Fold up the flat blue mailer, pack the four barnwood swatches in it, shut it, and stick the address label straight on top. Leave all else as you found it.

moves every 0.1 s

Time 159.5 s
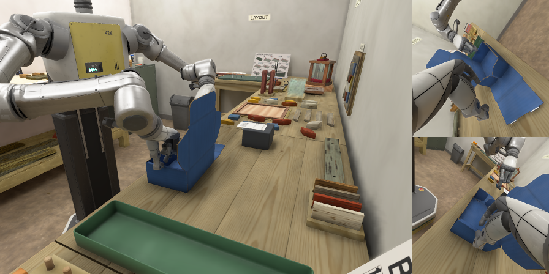C522 R470582403504600508538491592006t517535623i519564623m507550566r489546561e376528374 L503573469534591477540509591038t513488630i517414628m507453580r489456571e494550588

R514489536499500501500i500501500m500499505r500498504 L495505515502495511500t501496495i500503497
R515507538499500501500i500501501m500497508r500498507 L500508514501495511500t501498498i500501499
R510527527m500500508r500498507 L504510513501495511500t500499499
R504541514499500500500i499501501m500500507r500499506 L506511511502495511500e497501507
R500545505499500500500i500501500m499500506 L507512509502495511500t500497502i501505499m500500499
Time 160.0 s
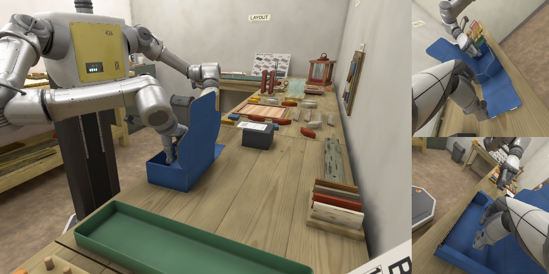C522 R477588419502600506537494593008t517533623i518567624m507548575r489544569e383535378 L502578477513598482527514595029t514481622i516419623m507453580r489456571e492549594

R499538501499500500500i500501500m499500502r500500502 L508514507502495511500t500501500i500500501m500500501
R498525500m500500502 L507515506501495511500t500499499i500499500m500500501
R499514500m500500502 L506516505501496509500t500500499
R498511500m500500502 L503519504501498505500
R498514500t500499501m500499501 L501523501
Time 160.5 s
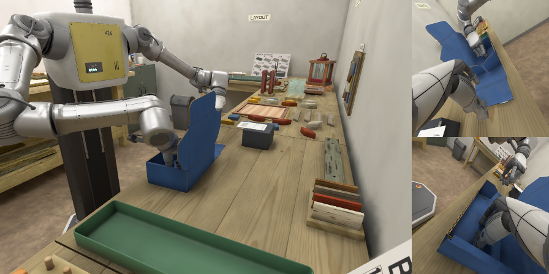C522 R477600419502600505537495593008t517533621i519568623m507547580r489543571e384540381 L505587480497599485517515597028t515480622i517419623m507453581r489456571e491551595

Rt500504500i500495499m500500499r500500499 L500525499
Rt501512498i502488496m500500497r500500497 L500521498
Rt502521494i504480491m500500496 L500511498
Rt502526492i504479489m500500497r500500497
Rt498493505i497512506m500500503r500500502
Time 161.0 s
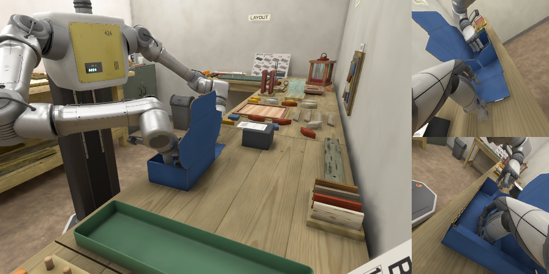C522 R477601418502600504537495593000t519544616i523554617m507547576r489544568e384540382 L505595479497599485517515597028t515480622i517419623m507453581r489456571e488554595

Rt497488507r500500504
Rt497486507
Rt497486507i497511505
Rt497487507i497511505
Rt497486507i496512506
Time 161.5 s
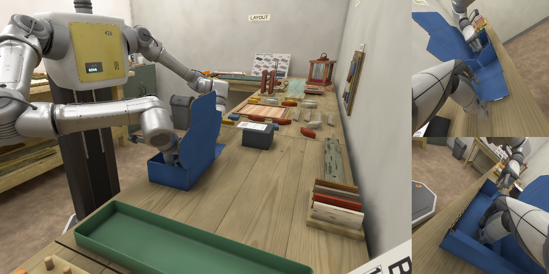C522 R477600420502600504537495593000t518538619i519562621m507547580r489544572e384540382 L505595480497599485517515597028t515480622i517419623m507453581r489456571e488554595

Ri497512505
R498512499t497485506i497512505 L500499500
Rt497484507i497513506e500502501
Rt497483507
Rt497482507i497513506
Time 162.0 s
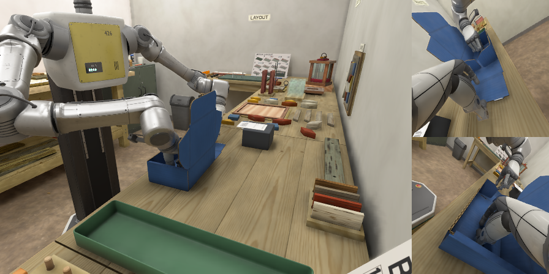C522 R477600420502600505537495593002t518538621i519565622m507547580r489544572e385539381 L505595480497599485517515597028t515480622i517419623m507453581r489456571e488554595

Rt496481507
Rt496480507i496514506 L501505499
L503510499499501500500
Rt496479506i496514506 L503511499
Rt496478506i496515506 L501509498500501500500
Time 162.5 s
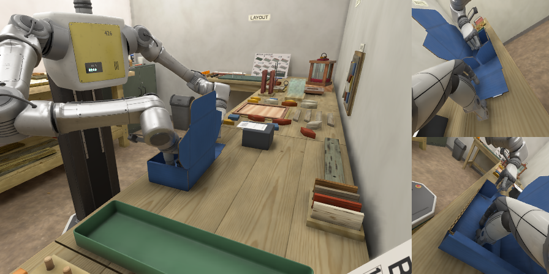C522 R477600420502600505537495593003t518537621i519566623m507547580r489544572e385539381 L506599480497599484518516597028t515480622i517419623m507453581r489456571e488555595

Rt496477506 L499506496
Rt496477506i496516506 L497503494
Rt496477506 L496502492
Rt496477506 L496502492
Rt496476506i496516506 L497501494t500499501
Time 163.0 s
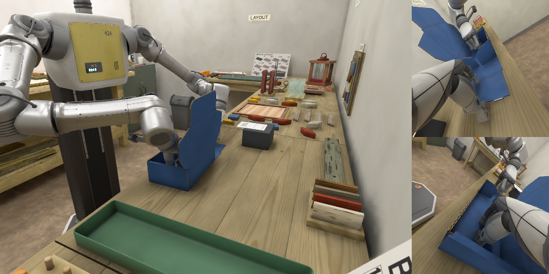C522 R477600420502600505537495593005t517536622i518567623m507547580r489544572e385539381 L505599478497599485519515597031t514483622i517419623m507453581r489456571e488556592

L498499496
Ri496516506 L499496496t501496501
Rt496476505 L499492496
Ri496517505 L498486495499500500500t501494500
Rt496477505 L497481494498500501500t501493499
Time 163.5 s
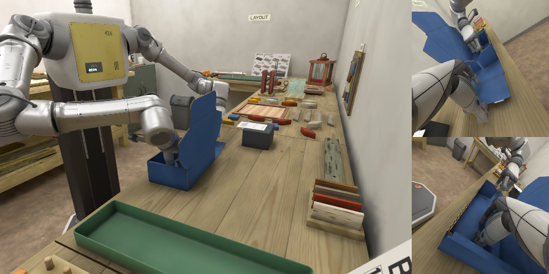C522 R477599420502600505537495593011t517532622i518569624m507547580r489544572e385539381 L505595477497599484519516597033t514485623i517419623m507453581r489456571e489555592

L496479491495500501500t502491499
Rt497481505 L495479489493500501500
Rt497485505i497509504 L494481487492500502500t502489498
Rt497486505i497507504 L493483485491500502500
Rt498487505i498506503 L494490488493500502500t502488498
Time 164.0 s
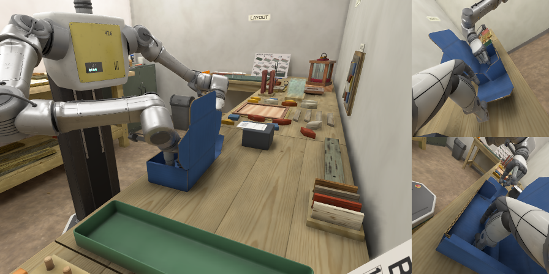C522 R477599420502600505537495593016t516528623i517574625m507547580r489544572e385539381 L503584472495596472518529594030t514482622i517419623m507453581r489456571e489555592

Rt498489505i498505503 L497498493t502489499
Rt498490505i498503503 L503505506
Rt498491505i498502503 L508510520
Rt498492505i499501502 L509519523t500498501
Rt498493505i499499502 L508528519t499505501e488505514
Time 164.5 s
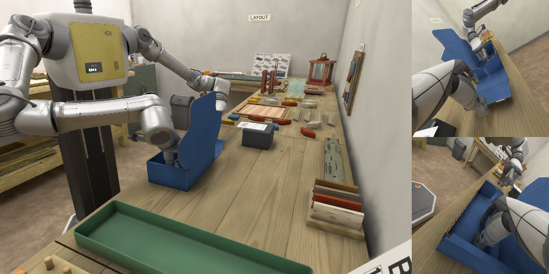C522 R477599420502600505537495593016t516529623i517574626m507547580r489544572e385539381 L506590479494595470518530594021t516473621i517419623m507453581r489456571e487554598

Rt499494504i500498501 L505523510t499507501
Rt499495504i500497500
Rt499496504i500496500
Rt499497504i500494500 Lt500502500
Rt499498504i500493499
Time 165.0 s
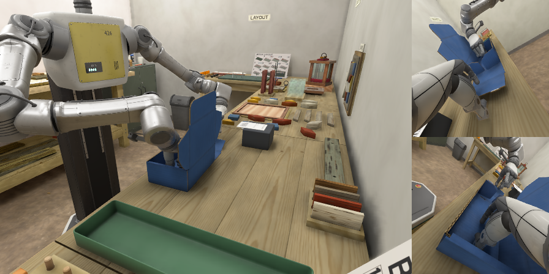C522 R477599420502600505537495593015t516529623i517574626m507547580r489544572e385539381 L506594481494595470518531594028t515480622i517419623m507453581r489456571e485555600

Rt500499504i501492499 L500500499
Rt500500503i501491498
Rt500500503 L500501498
Ri500495499
Rt499499504i500497499
